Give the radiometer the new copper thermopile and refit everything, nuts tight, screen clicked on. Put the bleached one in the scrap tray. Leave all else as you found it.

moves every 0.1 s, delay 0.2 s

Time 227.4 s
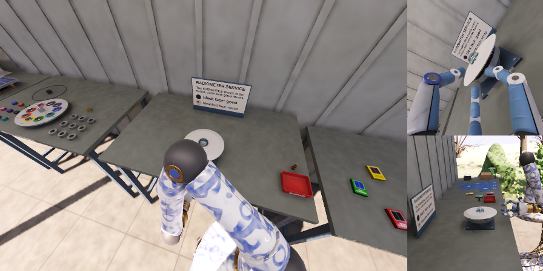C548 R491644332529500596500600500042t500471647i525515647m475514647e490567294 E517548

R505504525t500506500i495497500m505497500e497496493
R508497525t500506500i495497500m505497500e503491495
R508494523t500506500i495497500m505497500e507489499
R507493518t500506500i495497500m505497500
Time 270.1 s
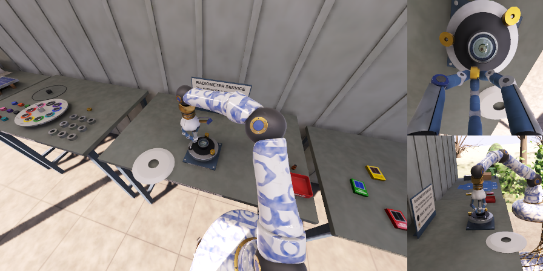C548 R486638373505600500444503417009t500483646i512508646m495502645e539563316 E517548

R500499501500502500500
R502492507500511502500
R506486514501523503500t500508496i493491495
R513485517501536503500
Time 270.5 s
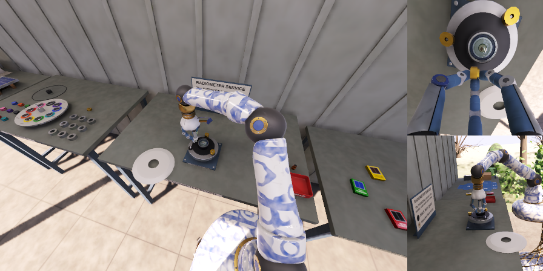C548 R486638373505600500443503418009t500483646i512508646m495503645e539563316 E517548

R519487517501544502500
R526493514501547501500t500509496i490490494m507496496
R530498512501548500500t500510495i488489492m508495495
R531500511501548500500t500511495i487489492e511497498
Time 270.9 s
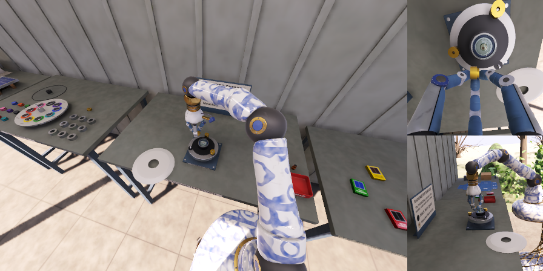C548 R491632380501600500411500455009t500484646i513507647m495503645e539562316 E517548

R531500511501548500500
R531501510500548500500
R530501510500547499500
R531502510500547499500
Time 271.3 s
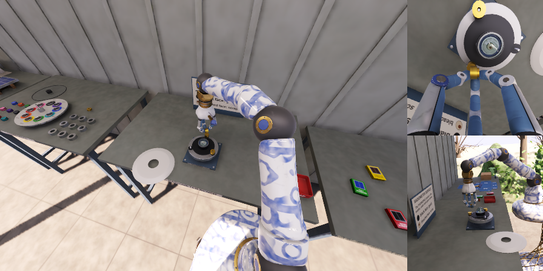C548 R504632385500600500403500525008t500484646i513507647m496502645e543560314 E517548

R533504509500548499500
R536508506501548500500
R538514503501547500500
R540519499500544499500
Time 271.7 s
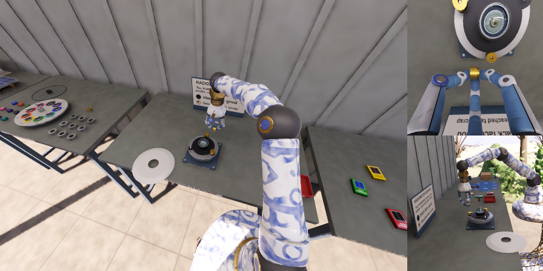C548 R518633389500600500443500582008t500484646i513507647m496502645e546560314 E517548

R539524497500541499500
R535529496500539500500m506496496
R529533496500537500500
R517534497500531499500
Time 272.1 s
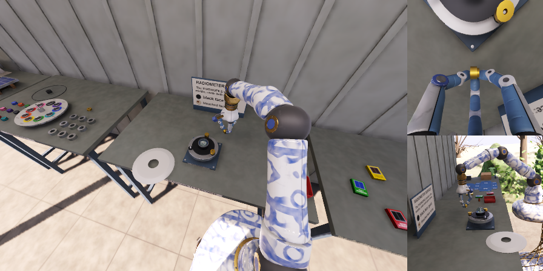C548 R535642389500600500507500600008t500484646i513507647m496502645e550559312 E517548

R507533499501524499500
R501525500501513500500
R500516499500504500500t501511494i487488491
R500509499t501510495i489489492m503497498
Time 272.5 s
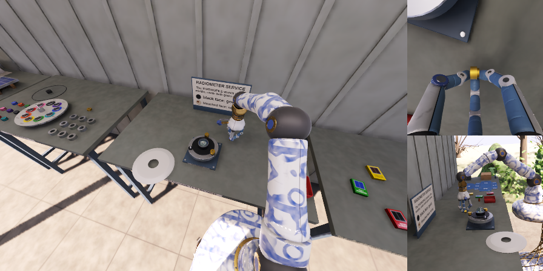C548 R543654388500600500549500587008t500484646i513507647m496502645e551561314 E517548

R500505500t501508497i491491494m501499500
R500502500
Rm502499499
Rt501509496m503498498
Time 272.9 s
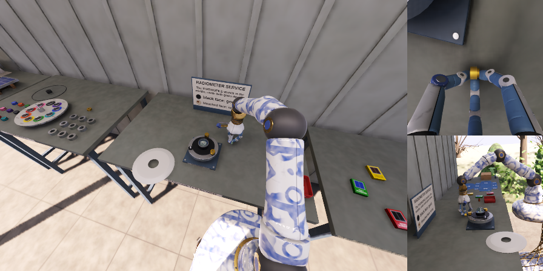C548 R543661388500600500555500583008t500484646i513507646m495502645e551563316 E517548

hold
Rt500507497i493493496
Rt500502499i498497499m501500500
Rt500499500i501500500m499500500
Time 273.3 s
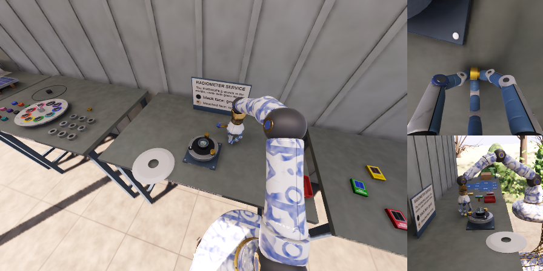C548 R543661388500600500555500583009t500484646i513507646m494503646e551563316 E517548

Rt500498500i501500500m499501500
Rt500498500i502501500m498501500
Rt500498500m497502500
Rt500494500i505503499m493504500
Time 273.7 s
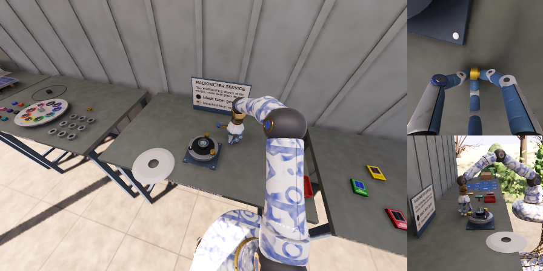C548 R543661388500600500555500584012t500482646i514508647m493503646e551563316 E517548

R500500500t500489500i509505499m485509500
Rt500487500i512506500m483511500
Rt500492500i509505500
Rt500497500
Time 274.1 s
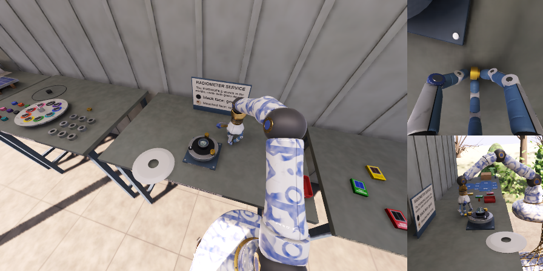C548 R543662388500600500555500584024t500476646i518511646m487507646e551563316 E517548

Ri502501500
hold
hold
hold
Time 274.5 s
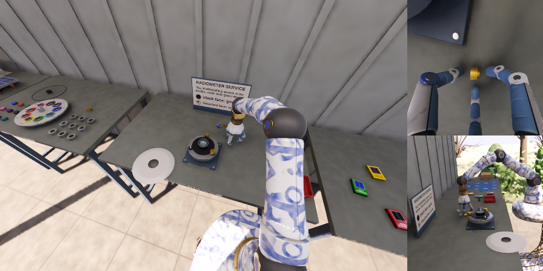C548 R543662388500600500555500584046t500468646i527515646m474515646e551563316 E517548

hold
R500499500
R500497500
R500493500
R500489500e504496497
R499487499500498500500
R497489497500484500500
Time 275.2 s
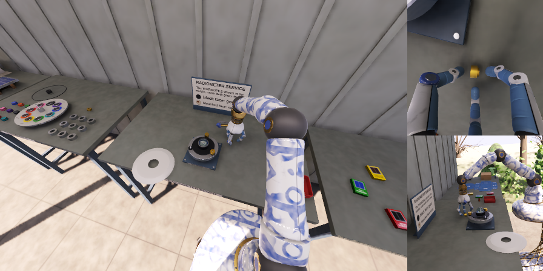C548 R543660388500600500555500584046t500468646i527515646m474516646e551563315 E517548

R493491494500469501500
R493492493500465500500
R494493494500470500500
R496496497499482500500
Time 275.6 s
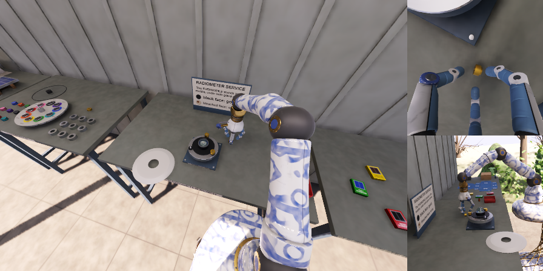C548 R541655387500600500528500596046t500468646i527515646m474516646e553560313 E517548

hold
R500500500500499500500
hold
hold
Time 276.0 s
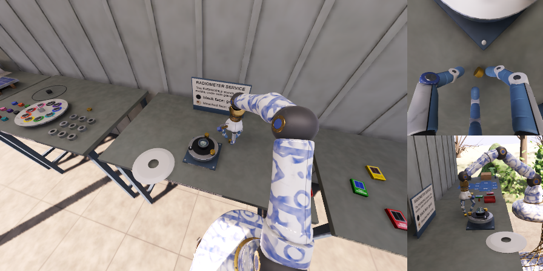C548 R539654385500600500506500600046t500468646i527515646m474516646e554559312 E517548

R500504499500505500500
R500508498500509500500
R500513498500507500500
R500517499
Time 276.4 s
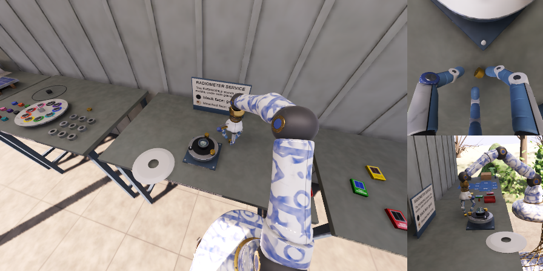C548 R539654385500600500508500600046t500468646i527515646m474516646e554559312 E517548

R500515500
R500510500
hold
hold
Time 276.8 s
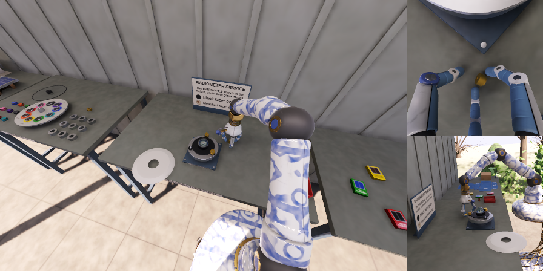C548 R539661385500600500514500599046t500468646i527515646m474516646e554561314 E517548

R500500500
hold
Ri497499501m503498501
hold
Ri493496498m507496498
Ri493496497m507496497
Ri493496497m507496497
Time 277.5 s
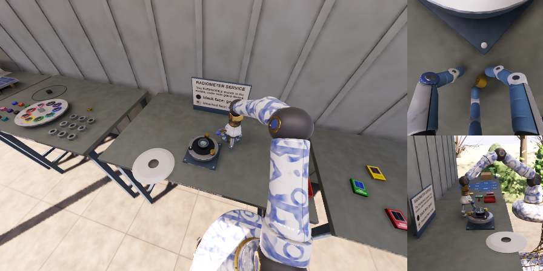C548 R539662385500600500514500599044t500468646i525515647m475515647e554561314 E517548

Ri493496497m507496497
Ri493496497m506496497
Rm506496497
Ri494497497m507497497
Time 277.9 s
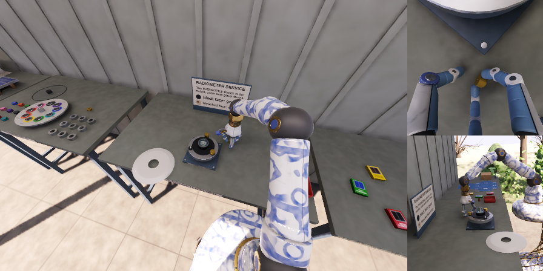C548 R539662385500600500514500599034t500468646i519511644m482511644e554561314 E517548

Ri494499497
Ri494499498m506499498
Ri494500498
hold
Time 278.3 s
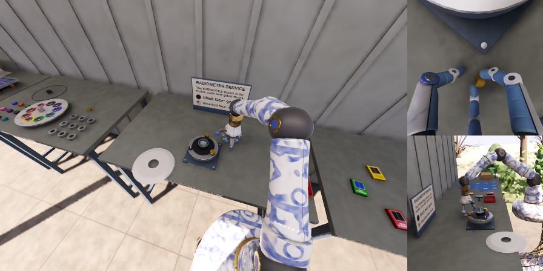C548 R539662385500600500514500599031t500469646i518508643m483508643e554561314 E517548

hold
R500498500
R500495500
R500492500
